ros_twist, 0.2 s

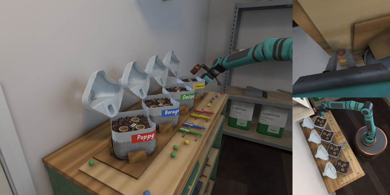R 836 -288 26, 54 18 -82, -33 95 0, 26. Camera 124 787 436, 73 -59 -36, -64 -77 -2

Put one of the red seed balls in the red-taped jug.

twist: {linear: {x: 0.002, y: 0.004, z: -0.003}, angular: {x: 0.00, y: 0.00, z: 0.00}}
gripper: {position: 0.023}
